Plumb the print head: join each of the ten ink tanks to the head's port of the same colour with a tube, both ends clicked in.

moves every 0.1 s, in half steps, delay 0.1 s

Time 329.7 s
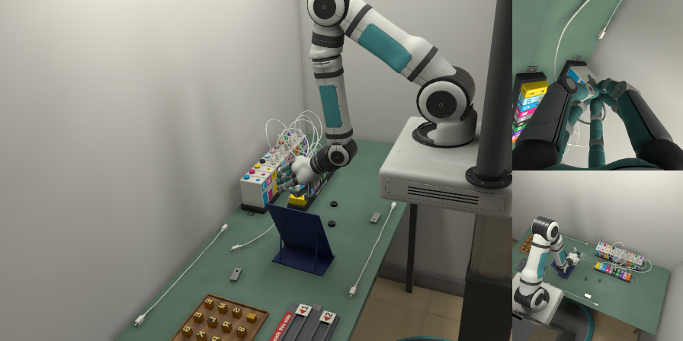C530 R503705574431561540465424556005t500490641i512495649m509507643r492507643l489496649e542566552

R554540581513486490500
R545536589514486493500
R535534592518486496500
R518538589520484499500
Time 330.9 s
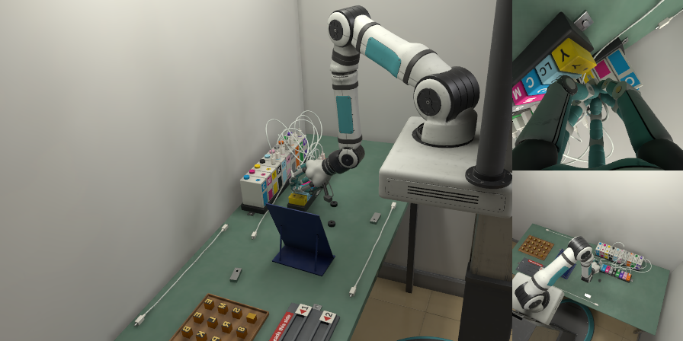C530 R512727610428558538448419526005t500490641i512495649m509507643r492507643l489496649e558589586

R502500499
R502504499
R503510496502500504500
R503514496
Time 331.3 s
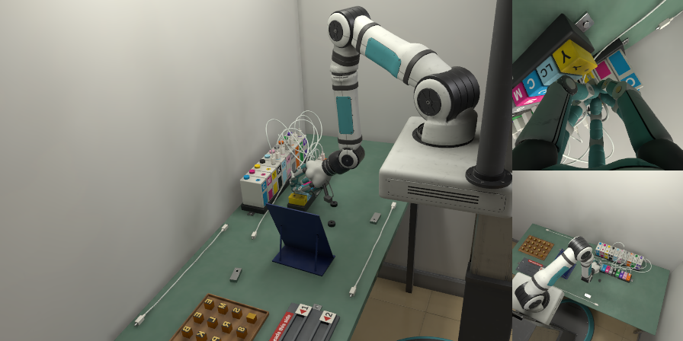C530 R512728610428558538448418526005t500490641i512495649m509507643r492507643l489496649e557589586

R504514498502500504500
R504512498502500504500
R505512496502500504500m490492492r510491492
R505512496t500503499
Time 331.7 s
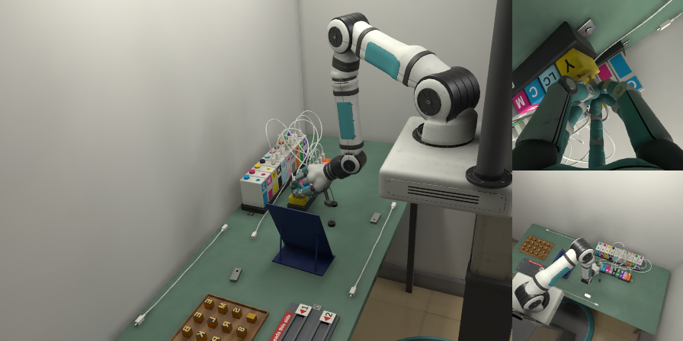C530 R512730609426555539451416525005t500491641i512496649m509508643r492508643l489496649e557594588

hold
hold
R503514496500500500500t500504498i472508480m487487489r512486489l529508479
R504520494501500502500t500509494i465510472m483482483r516481483l535510471
